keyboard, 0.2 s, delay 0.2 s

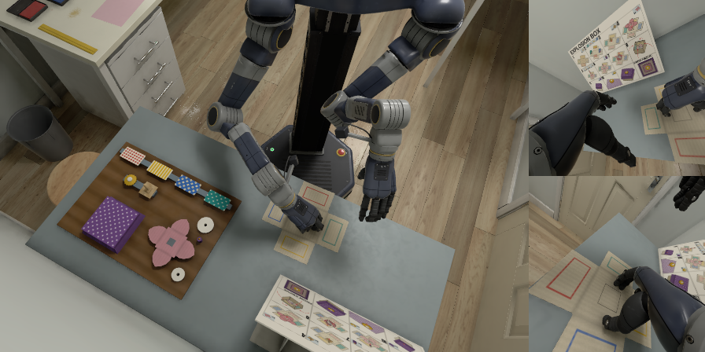R 128 1004 336, 1 100 -1, 89 -2 -46, 61, tips 17 10 124, 24 87 126, 7 87 125, -10 40 66, -22 39 59. L 265 829 342, 0 100 0, 5 0 100, 96, tips 15 12 123, 21 -106 124, 4 -106 125, -13 -107 122, -28 -104 102. Base. Camera 1020, 1 90 44, 100 -1 0

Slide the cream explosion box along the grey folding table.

R> a24 s1 z9 thumb 0 -2 0
